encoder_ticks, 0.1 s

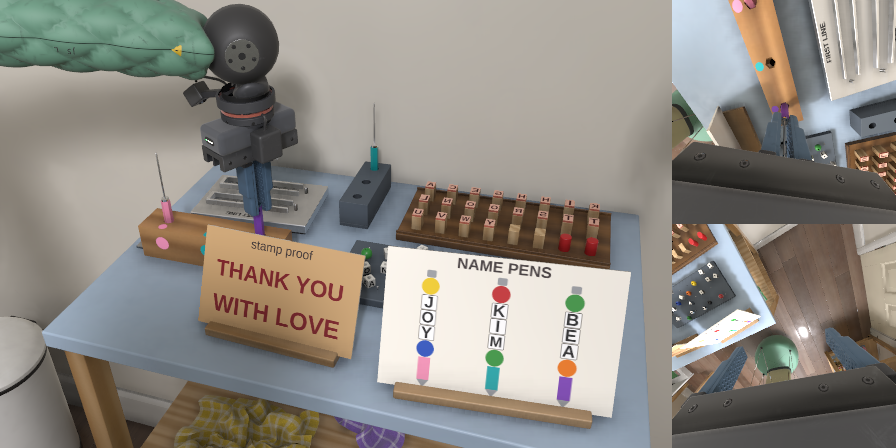R joints 121 50 -96 103 -67 102 -125, 717 -255 328, 0 0 -100, 0 -100 0, 110. L joints 120 54 -120 108 -75 80 -59, 741 315 103, 0 0 -100, 95 -30 0, 10. Torso joints 487. Camera 154 -184 553, 71 46 -54, 52 -85 -3
3420,2614,951,3221,1284,3206,621,110,3418,2660,678,3280,1192,2955,1379,10,487

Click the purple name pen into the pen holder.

3420,2614,951,3221,1284,3206,621,110,3407,2661,677,3282,1184,2946,1380,0,487
